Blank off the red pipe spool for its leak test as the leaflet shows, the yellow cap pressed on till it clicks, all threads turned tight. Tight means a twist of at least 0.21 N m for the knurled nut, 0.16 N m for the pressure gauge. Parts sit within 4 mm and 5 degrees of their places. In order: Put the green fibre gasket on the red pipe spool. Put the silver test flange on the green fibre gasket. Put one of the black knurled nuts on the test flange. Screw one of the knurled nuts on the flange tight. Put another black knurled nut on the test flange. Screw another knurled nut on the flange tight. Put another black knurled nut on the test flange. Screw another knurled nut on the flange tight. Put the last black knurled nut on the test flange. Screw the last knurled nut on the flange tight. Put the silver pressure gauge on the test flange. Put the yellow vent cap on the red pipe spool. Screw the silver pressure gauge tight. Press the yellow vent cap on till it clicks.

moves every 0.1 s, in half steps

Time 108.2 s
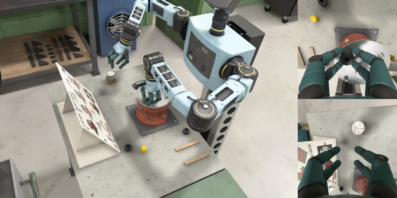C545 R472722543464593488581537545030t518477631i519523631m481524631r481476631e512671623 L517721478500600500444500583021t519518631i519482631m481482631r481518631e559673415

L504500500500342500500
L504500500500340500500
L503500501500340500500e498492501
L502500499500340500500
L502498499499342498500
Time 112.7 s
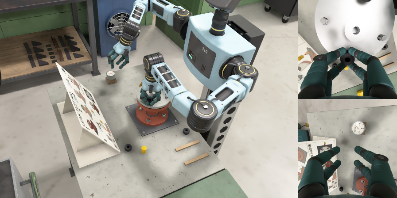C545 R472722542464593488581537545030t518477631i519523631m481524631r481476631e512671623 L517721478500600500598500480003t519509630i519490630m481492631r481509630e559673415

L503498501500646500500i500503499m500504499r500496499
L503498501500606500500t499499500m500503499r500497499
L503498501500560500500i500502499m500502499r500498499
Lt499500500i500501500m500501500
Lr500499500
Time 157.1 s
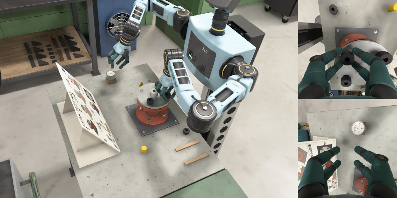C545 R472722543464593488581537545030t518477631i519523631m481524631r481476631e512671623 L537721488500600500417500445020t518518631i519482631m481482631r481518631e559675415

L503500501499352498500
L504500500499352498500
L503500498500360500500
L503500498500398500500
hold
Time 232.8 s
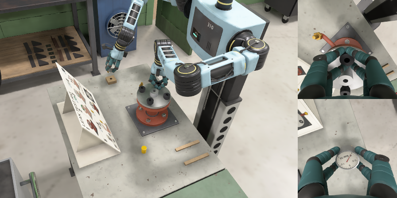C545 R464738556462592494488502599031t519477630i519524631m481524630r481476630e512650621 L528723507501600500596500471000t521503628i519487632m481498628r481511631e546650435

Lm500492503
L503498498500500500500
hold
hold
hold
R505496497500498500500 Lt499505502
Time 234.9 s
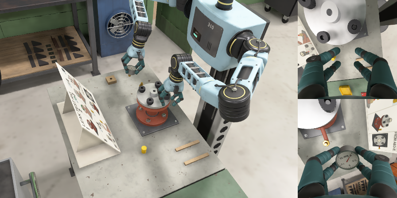C545 R495714523480597485408476470031t519477630i519524631m481524630r481476631e498647606 L536714469487599502597513520032t518524631i519477631m481476631r481524631e579644401

R567464433520386506500 L483546407510398524500
R569466432520388506500t500509498i501483495 L477550416513398532500
R569468429519390505500i501483495 L472552423514398538500
R572470426523392500500i501483495 L466554429518398533500t500499500
R574470422526396493500 L459558433522398524500
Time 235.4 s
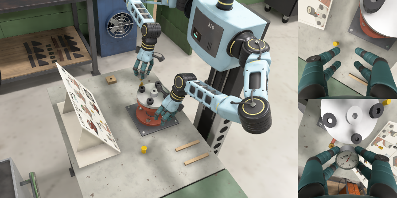C545 R508708508488598487459483410031t519476631i519524631m481523630r481476631e490644587 L530724451468595495556523580032t518524631i519477631m481476631r481524631e594651397

R576474418527404490500 L450562437527398517500
R575482419525414487500 L440566441528400516500e487536510
R559502436517438490500 L434566449528408516500e473536514
R540520459509462492500 L432564457527420517500
R521524485502482496500 L441554468521438515500
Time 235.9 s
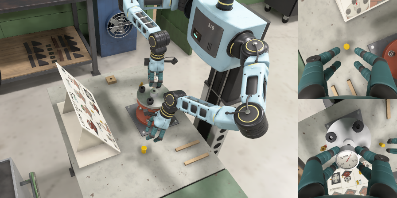C545 R522706493499600500512500401031t519476631i519524631m481523630r481476631e488643562 L518737439464593490492507599031t518523631i519477631m481476631r481524631e593658399

R511518498 L452542480515458512500
L470526490507476507500
R502502503m501484494r501517494
hold
hold
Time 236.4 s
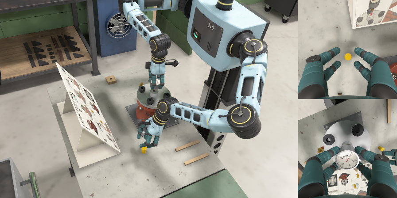C545 R523708493500600500515500401031t519476631i519524631m481523630r481476631e488645560 L512743436461591489472500596031t518523631i519477631m481476631r481524631e590662401

L501498502501500502500
hold
hold
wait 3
R500498504 L500498504
R499498506 L499498506
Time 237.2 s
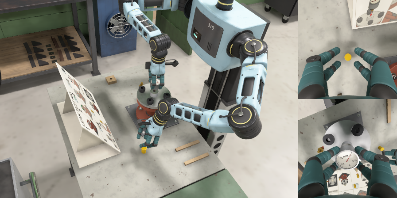C545 R523708493500600500515500401031t519476631i519524631m481523630r481476631e488645561 L512743436461591489472500596031t518523631i519477631m481476631r481524631e590662400

hold
R500500504
hold
hold
hold
R501498502500496500500
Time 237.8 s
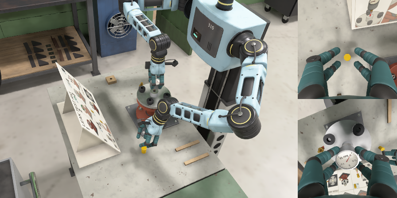C545 R522708493500600500515500401031t519476631i519524631m481523630r481476631e488645561 L511743436461591489472500596031t518523631i519477631m481476631r481524631e590662401

R501500502500488500500
R503500501500482500500
R503502501500478500500i501483494m501484495r501517494
R502504499500480500500i501483494m501484495r501517494
R501506502500486500500i501483494m501484495r501517494
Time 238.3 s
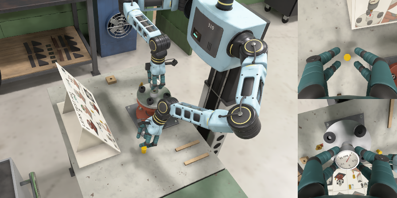C545 R522709493500600500526500404031t519476631i519524631m481523630r481476631e488645561 L511743436461591489472500596031t518523631i519477631m481476631r481524631e590662401

R501508502i501484495m501484495r501517495
R502510503i501484495m501484495r501517494
R501510502t499510497i501484495m501484495r501517494
R501510502i501484495m501484495r501517494
R501510502i501484495m501484495r501517494
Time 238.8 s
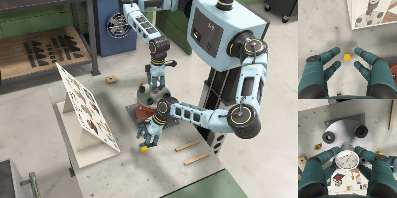C545 R522711493500600500528500404031t518476631i519524631m481523630r481476630e488646561 L511743436461591489472500596031t518523631i519477631m481476631r481524631e590662401

R502510503i501484495m501484495r501517495
R502508503i501484495m501484495r501517495
Ri501484495m501484495r501517495
R501498502i501484495m501484495r501517495
Ri501484495m501484495r501517495
Ri501484495m501484495r501517495
Ri501484495m501484495r501517495
Ri501484495m501484495r501517495
Ri501484495m501484495r501517495
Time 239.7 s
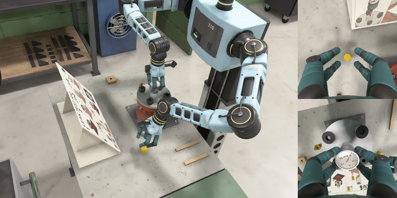C545 R522712493500600500528500404031t518476630i519524631m481523630r481476630e488646561 L511743436461591489472500596031t518523631i519477631m481476631r481524631e590662401

R503498501500512500500i501484495m501484495r501517495 L498506501t500507500i500493500m500493500r500507500
R503498501500534500500i501484495m501484495r501517495 L493520500
R503498501500566500500i501484495m501484495r501517495 L490540499t500506500
R501498502500598500500i501484495m501484495r501517495 L489558497
R501498502500622500500i501484495m501484495r501517495 L492562498r500501500
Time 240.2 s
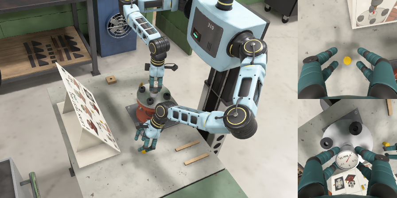C545 R522712493500600500499500400031t518476630i519524631m481523630r481476631e488647560 L510748436461591489472500596044t518530631i519470631m481470631r481530631e588665402

R502498503500636500500i501484495m501484495r501517495 L496556500
R502498503500640500500i501484495m501484495r501517494 L500538500
R502498503500642500500 L503522501
R501498502500642500500
R502498503498642501500
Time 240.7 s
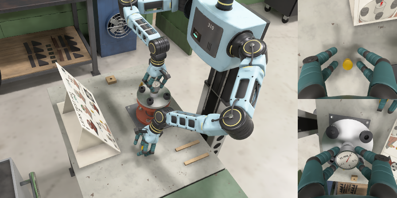C545 R522712493500600501412501453031t518476630i519524631m481523630r481476630e489650561 L509756436461591489473500596044t518530631i519470631m481470631r481530631e586668404

R502498503498642501500 L502498503
R503498501498642501500
R503498501500642500500
R501498502500642500500
R501498502500642500500
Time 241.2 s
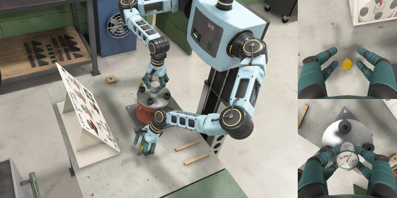C545 R522712493500600500408500540031t518476630i519524631m481523630r481476630e489653562 L509756436461591489472500596044t518530631i519470631m481470631r481530631e586668404

R501498502500642500500
R502498503500618500500
R501498502500576500500
hold
hold
